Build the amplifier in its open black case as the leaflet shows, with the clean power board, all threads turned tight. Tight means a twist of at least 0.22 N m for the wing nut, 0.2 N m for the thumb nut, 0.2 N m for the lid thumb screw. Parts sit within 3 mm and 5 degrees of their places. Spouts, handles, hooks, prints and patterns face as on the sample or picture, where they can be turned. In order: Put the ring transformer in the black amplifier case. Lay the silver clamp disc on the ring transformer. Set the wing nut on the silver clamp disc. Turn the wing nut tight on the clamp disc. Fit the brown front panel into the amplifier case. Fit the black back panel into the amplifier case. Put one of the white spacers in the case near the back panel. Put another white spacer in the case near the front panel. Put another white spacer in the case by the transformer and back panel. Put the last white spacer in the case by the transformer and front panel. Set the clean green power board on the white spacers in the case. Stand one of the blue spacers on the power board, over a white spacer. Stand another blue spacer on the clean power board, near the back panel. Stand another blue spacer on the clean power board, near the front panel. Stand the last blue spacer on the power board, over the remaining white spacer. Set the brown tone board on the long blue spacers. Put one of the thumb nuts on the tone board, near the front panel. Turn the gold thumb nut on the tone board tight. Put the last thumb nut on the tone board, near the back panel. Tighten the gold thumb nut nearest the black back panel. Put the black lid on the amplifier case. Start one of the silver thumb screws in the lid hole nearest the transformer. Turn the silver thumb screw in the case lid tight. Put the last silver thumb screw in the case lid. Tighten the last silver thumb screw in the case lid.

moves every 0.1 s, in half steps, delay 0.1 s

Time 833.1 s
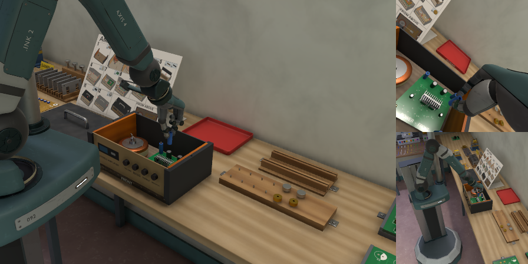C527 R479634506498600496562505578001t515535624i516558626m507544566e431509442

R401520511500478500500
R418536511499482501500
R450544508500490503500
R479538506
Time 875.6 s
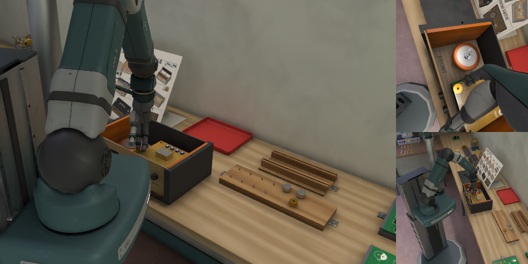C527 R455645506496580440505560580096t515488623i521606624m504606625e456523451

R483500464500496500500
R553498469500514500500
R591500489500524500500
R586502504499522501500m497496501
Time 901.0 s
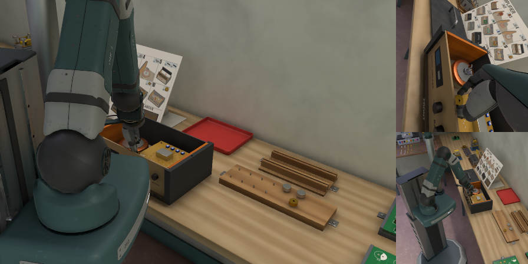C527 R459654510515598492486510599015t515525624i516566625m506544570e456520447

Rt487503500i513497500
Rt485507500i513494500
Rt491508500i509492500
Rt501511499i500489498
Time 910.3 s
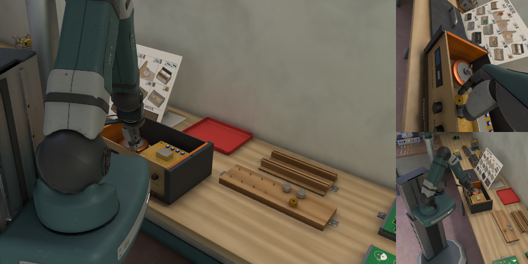C527 R459654510515598492486510599017t513524625i517567625m507544570e456520447

Rt487508500i513493500
Rt494509500i506492499
Rt505513499i498489497
Rt512516498i492484495
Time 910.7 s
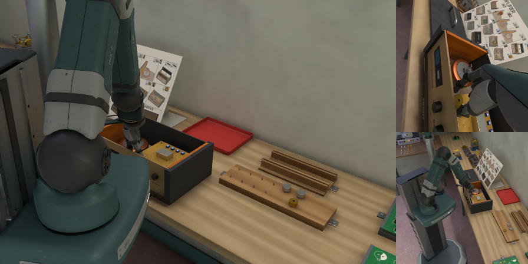C527 R459654510515598492486510599005t499532625i531559625m507544570e456520447

Rt515511499
hold
Rt514510498i494490496
Ri493490495
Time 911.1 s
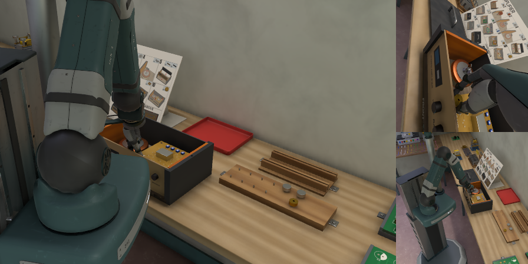C527 R460653510515599492487510599002t503533625i527555624m507544570e456519447

Rt515512497
Rt516513496i494489495
Rt517514496i495489495
Rt517515495
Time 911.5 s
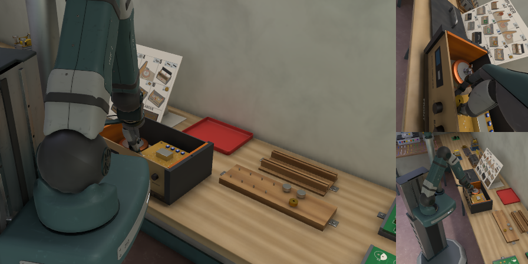C527 R459654510515598492486510598005t502531624i521557624m507544570e456520447

Ri497489495
Rt514516496
Rt513510498i498495497
Rt513500500i497505500
Rt513495501i497510501
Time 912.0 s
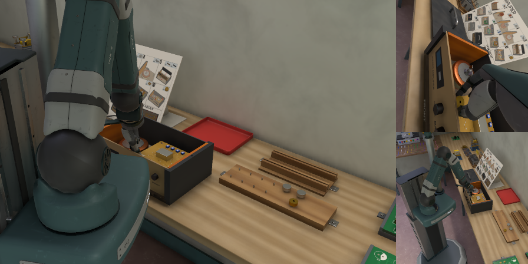C527 R458654510515599492486510598008t502529623i518558624m507544570e456520447

hold
hold
hold
hold
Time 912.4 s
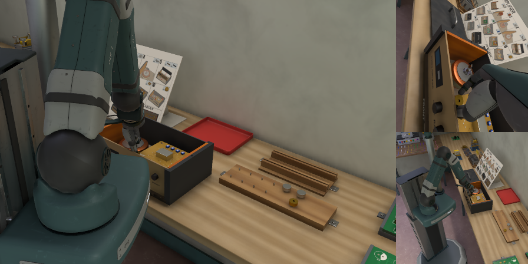C527 R459654510515598492486510599017t514524624i515567625m507544570e456520447

hold
Ri500501500m500500502
Rt501501500m499500502
Rt501500500i500502500m499500502
R500486500m499500502
R500466500m500500502
R501440499
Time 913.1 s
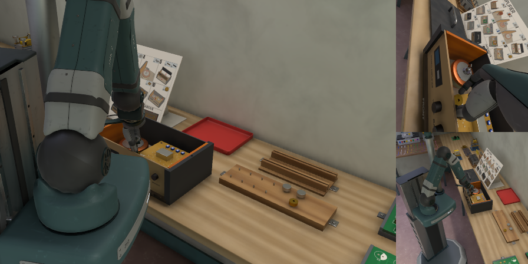C527 R460652510515598492487510599017t515524624i515569625m506544573e456518444

R504416499500502500500m500499501
R530428491501506499500
R570464478503514497500
R597492472502518496500
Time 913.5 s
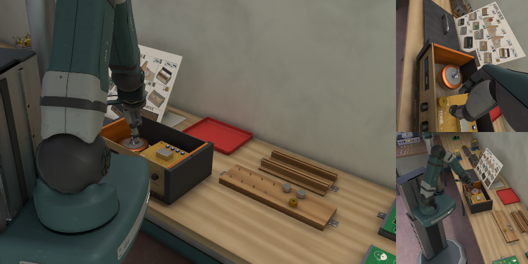C527 R464637508516598492490509599017t515524624i515570625m506543574e457511432

R606500473503520494500
R607500471504520493500
R610500469504520493500
R611500470502520493500
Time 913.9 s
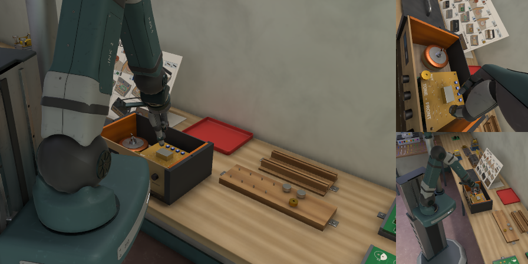C527 R485637502518598492505507600017t515524624i515570625m506543574e464510429

R610502469502520493500
R610502469503520492500
R610502469503520492500
R610508469502520493500
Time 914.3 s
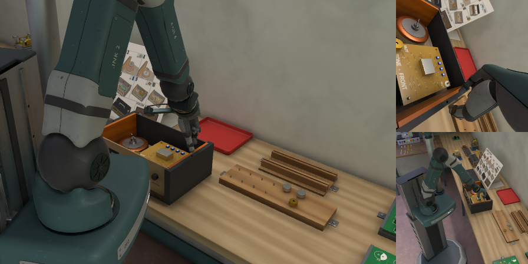C527 R507637496521597491520504598017t515524624i515570625m506543574e471511428

R610516469502518493500
R607526468500516492500
R606532470500516492500
R606534470500516492500
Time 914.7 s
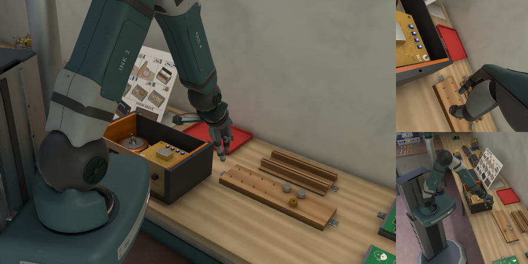C527 R529641490524596489532503595017t515524624i515570625m506543574e482515430

R603534470500516492500
R603534470500514492500
R603534470500512492500
R600534470500512492500
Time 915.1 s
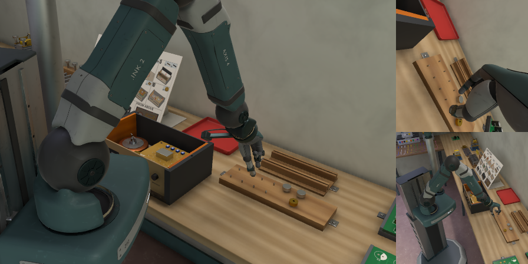C527 R550648484528595486543501590017t515524624i515570625m506543574e494523432

R597532469499512493500
R580526475499508493500
R556518484500506494500
R531510490
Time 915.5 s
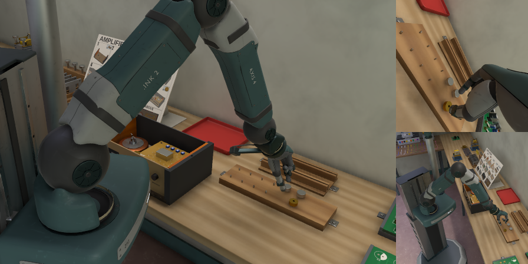C527 R568654478531594484549499587017t515524624i515570625m506543574e503530432

hold
hold
hold
R503512497
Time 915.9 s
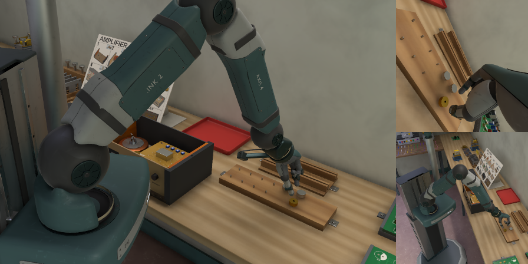C527 R571655478532593484550498587017t515524624i515570625m506543574e504530432

R504526496500500500500
R504542496
R503546497
R503538497
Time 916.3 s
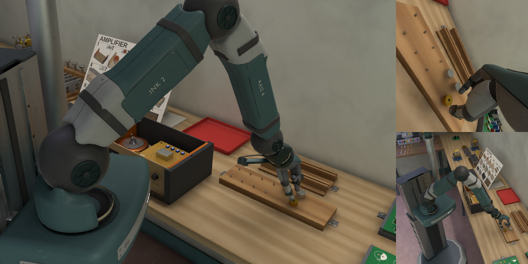C527 R572661477532593483550499586017t515524624i515570625m506543574e508536434

R501526499500500500500
R500512500
hold
hold
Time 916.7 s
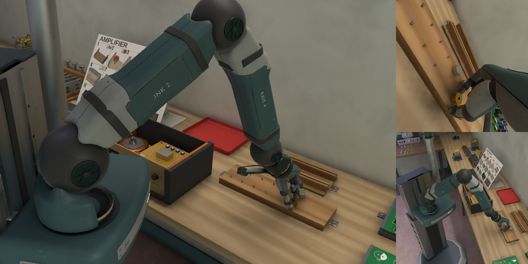C527 R572666477532593483550499586017t515524624i515570625m506543574e510538435

hold
hold
Rt500505500i500497500
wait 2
Rt500504500i500497500
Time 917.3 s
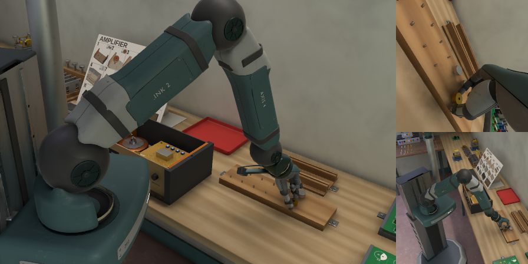C527 R572666477532593483550499586012t516529624i516568625m506543574e509538435

Rt500504500i500497500
Rt500501500i500496500
Rt500502499i500498499
Rt500505498i500495498m500500497
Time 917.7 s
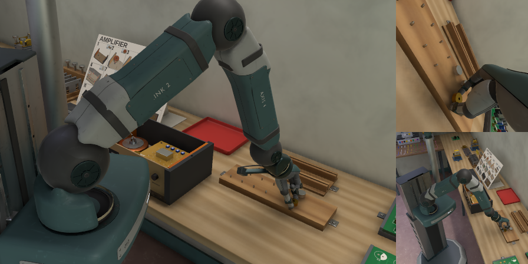C527 R572666477532593483550499586011t516529625i515566625m506543574e509538435

R500488500
R500466500t500506499i500495499m500500497
R483446508501496499500m500500497
R454436521501492499500m500500497
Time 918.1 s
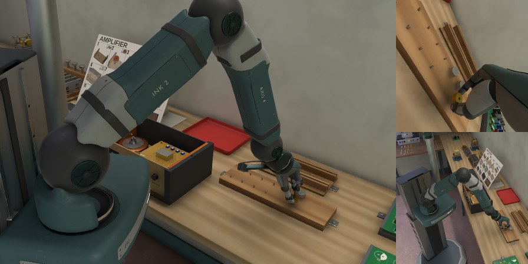C527 R571659477532593484550498587009t516531624i515566625m506543571e506534433

R427440533500486500500i501494499m500500497
R411452542500482500500m500500497
R405462548500480500500
R401464549500478500500m500500497
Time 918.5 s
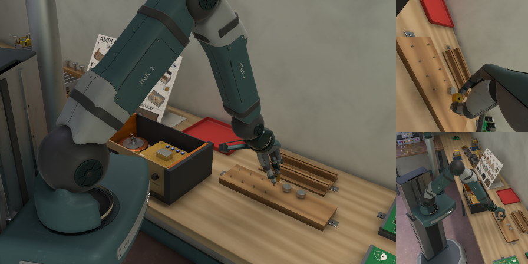C527 R554649486535593488538497592009t516531624i515566625m506543567e494524433

R399464550501478501500
R399464550501478501500
R399466550501478501500m500501499
R399468550501476501500
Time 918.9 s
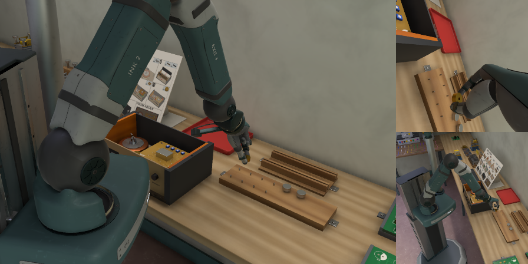C527 R533641496536593494523497597009t516531624i515566625m506544565e482517433

R396476550500476500500
R393488553500474500500
R395500551501474501500
R399510550501476501500
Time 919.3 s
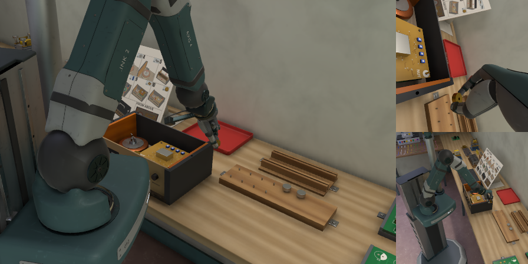C527 R512638507537593501505497600010t516531624i515566625m506544564e473515435

R419522540501482501500
R452532525501490501500
R480530511
R491516503500498500500
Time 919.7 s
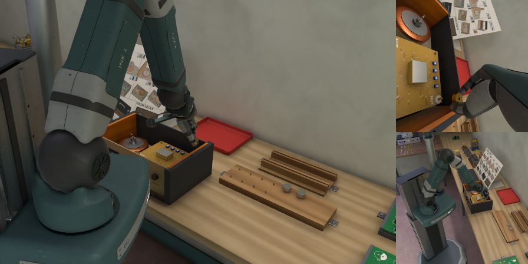C527 R502644513536593505496496600010t516531624i515566625m506544564e471518441

hold
hold
hold
R499514501
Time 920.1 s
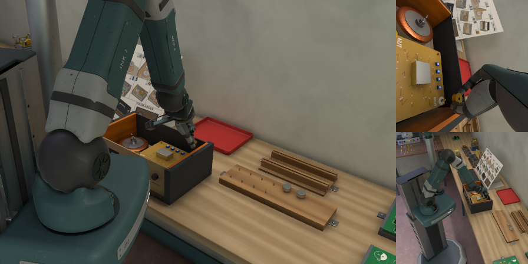C527 R501644513536593505495496600010t516531624i515566625m506544564e471518441

R499526501500502503500
R500532500
R500528500
R500522500503500500500
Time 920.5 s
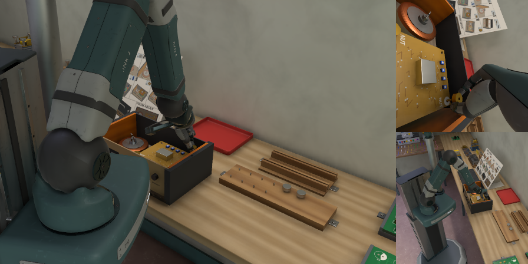C527 R501650513535594505496497600010t516531624i515566625m506544564e472522446

R500516500
R500512497
R500508500503500500500
R500504500t499506498
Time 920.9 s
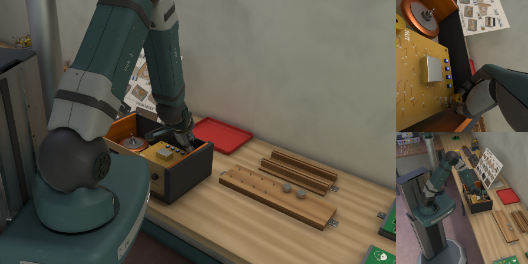C527 R501653513535593506497495600009t515530624i515565625m506544564e473523448

R500502500500500500500
hold
hold
Rt500505499i500496499
Rt500502500i500499500
Rt500499500i500501500
Rt500497500i500503500
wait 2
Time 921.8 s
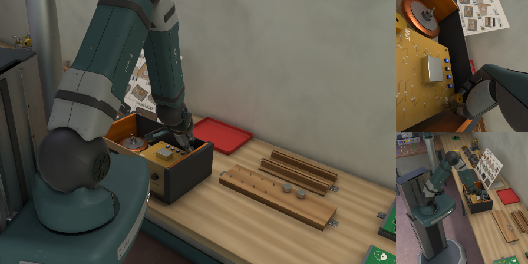C527 R501653513535593506497495600012t515529624i515567625m506544564e473524448

R500496500t500498500i501500500m500500502
R500484500t500498500i500500501m500499506
R500468500m500499507
R499448499t501498500m500500506
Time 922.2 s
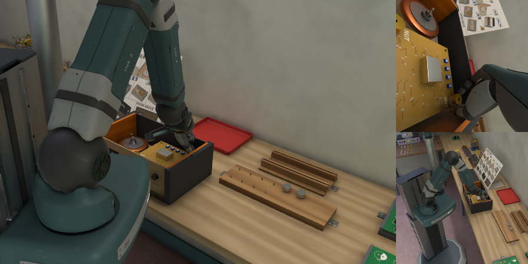C527 R501651513535593506497495600015t514526624i515568626m506543568e472521445

R499438499m500500505
R501448499i500500499m500500502
R501466499m500500502
R500484500
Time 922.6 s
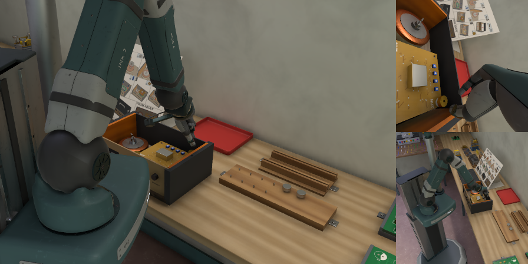C527 R501640513535593506497495600016t515525624i515568625m506543573e469515438

R500494500
hold
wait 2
Rt500496501i500506501m500500504
Rt499485502i500516502m499502519
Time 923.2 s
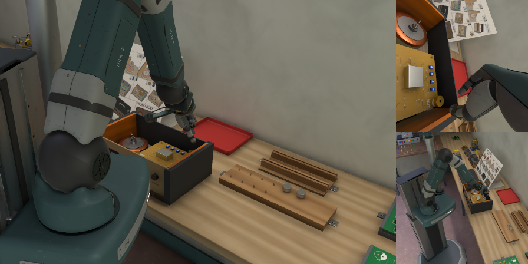C527 R501638513535593506497495600016t515525624i515569625m506543574e469515437

Rt500472501i501529501m498522542
Rt500468498i505530498m496555546
Rt501476497i504520497m498554532
Rt500487497i505510497m500542511
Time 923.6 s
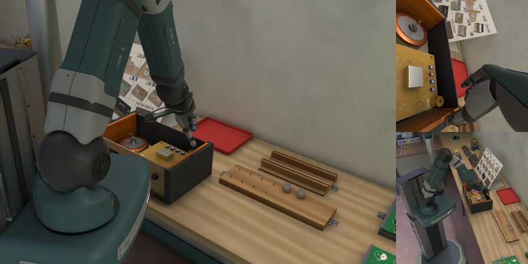C527 R501638513535593506497495600076t515496625i518599626m504575622e469515437

Rm501520500
hold
hold
R501498501490488493500
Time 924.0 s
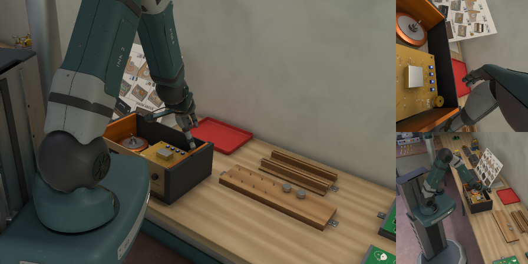C527 R501638513535593506497495600096t515488623i521605624m504605625e469515437

R500496503478474485500
R500492503465458478500
R501492501457444474500
R503490503451436474500
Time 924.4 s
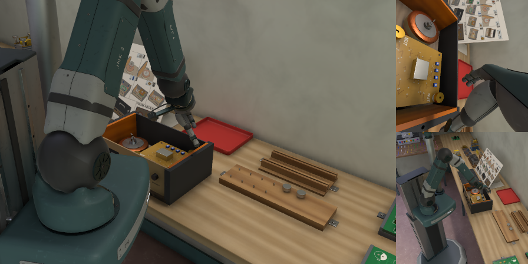C527 R501637513546589498474515595096t515488623i521605624m504606625e468515438

R503490503451432477500
R503490500453428481500
R504490499455426484500
R506488497457424489500
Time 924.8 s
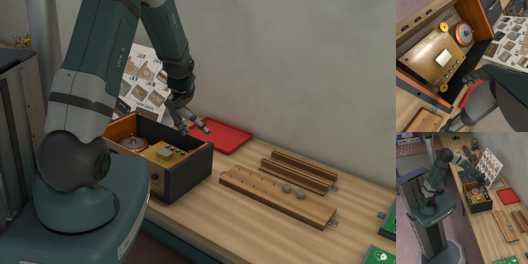C527 R503635513562579497438551560096t515488623i521605624m504606625e469517441

R509488497456422494500
R509490497459422500500
R509500497463428504500
R506526497477454505500
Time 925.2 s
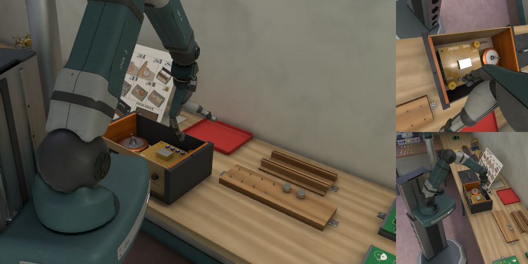C527 R504633514562578509422562500096t515488623i521605624m504606625e470521446

R504550499491482503500
R501552499497496500500
R500540500
R500522500500500500500
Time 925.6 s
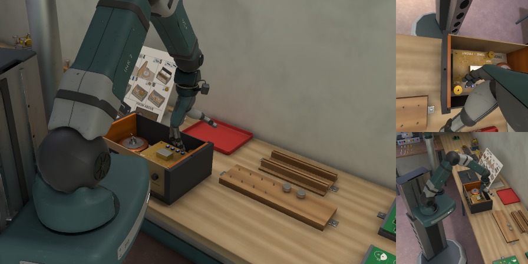C527 R505642513559580512422560484096t515488623i521605624m504606625e473527452

hold
hold
hold
hold
R516500461500506500500
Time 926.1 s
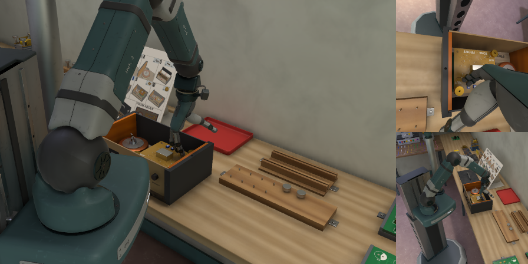C527 R505644514559580512422560484096t515488623i521605624m504606625e473527452

R531500436500512500500
R533498486
R519498559500500500500
R488502596500490500500
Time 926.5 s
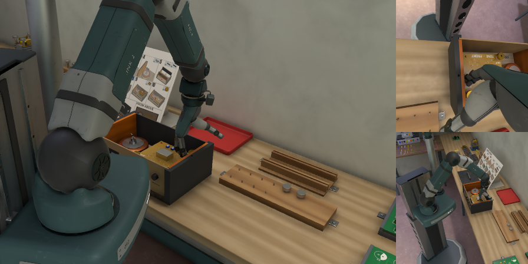C527 R510643509560580509421560488096t515488623i521605624m504606625e475527451

R464500588501486499500
R467500517
R482500440501502499500i499499501
R512498404501510499500
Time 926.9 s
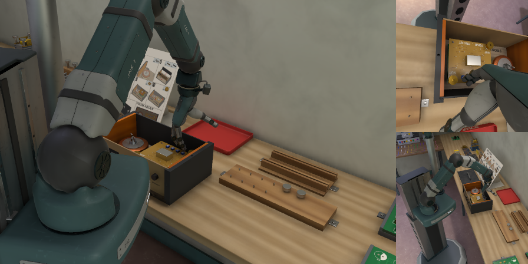C527 R505644519559580513422560483096t515488623i522606624m504606625e473528453

R533500418500514500500
R534500490
R522500562500500500500
R488500593500490500500
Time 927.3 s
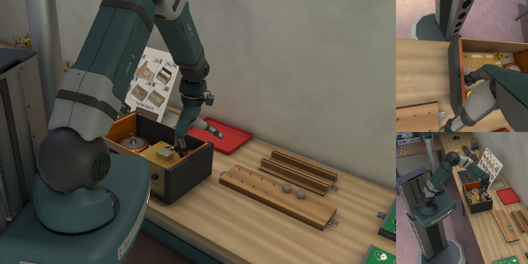C527 R510643509560580509421560488096t515488623i521606624m505607625e475527451

R463500586501486499500
R467502520
R484500441501502499500
R512496404501510499500
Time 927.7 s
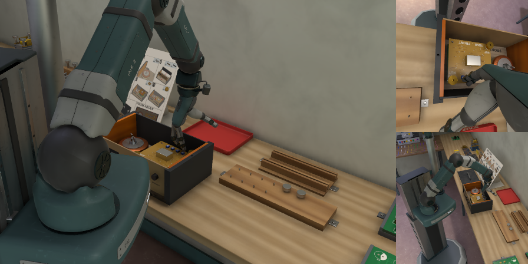C527 R505644519559580513422560483096t515488623i521606624m504606625e473528453

R533498418500514500500
R536502489
R522502562500500500500
R488500593500490500500
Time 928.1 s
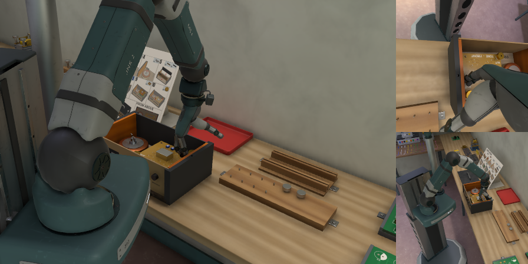C527 R510644509560580509421560488096t515488623i521606624m505607625e475528451

R463498586501486499500
R465502519
R484502441501500499500
R512496404501510499500
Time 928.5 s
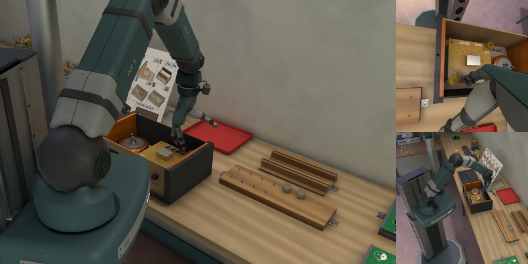C527 R504644519559580513422560483096t515488623i521606624m504606625e473528453

R534498416500514500500
R536502491
R522502562499500501500
R487500594500490500500
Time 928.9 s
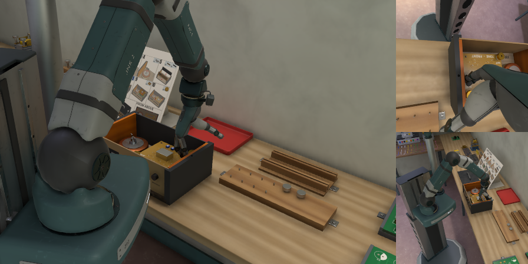C527 R510644509559580509421560488096t515488623i521606624m505607625e475528452

R463498586501486499500
R465500519
R484502441501502499500
R512498404503510500500
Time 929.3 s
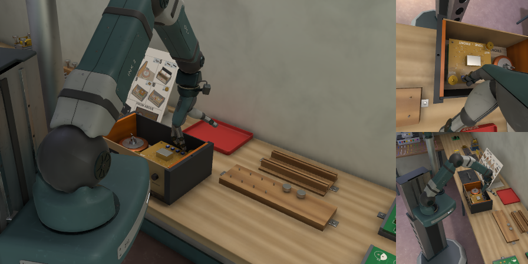C527 R504644519559580512422560482096t515488623i521606624m504606625e473528453

R534498416500514500500
R536500489
R522500562500500500500
R487502594500490500500
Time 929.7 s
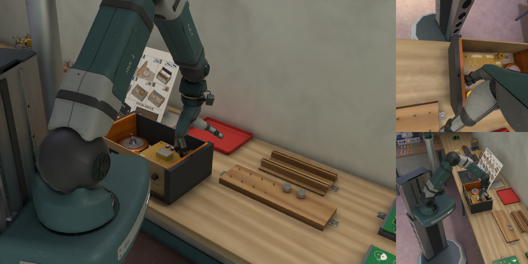C527 R510644509559580509421560488096t515488623i521606624m505607625e475527451

R462500588501486499500
R467502520
R484500441501502499500
R513496403501510499500
